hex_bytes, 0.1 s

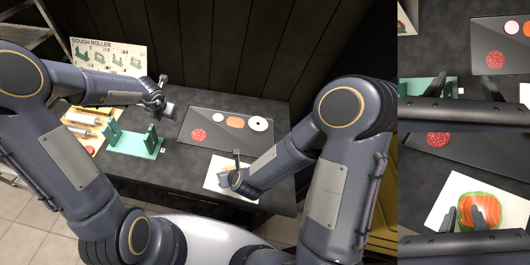R 112 693 308, -11 85 52, 98 0 20, 30. L -131 569 502, 7 91 40, 94 8 -34, 69. Base. Camera 748, 0 81 59, 100 0 0

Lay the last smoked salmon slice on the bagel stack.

81D7FF7DA800800800BA0800800800800800800601800800800
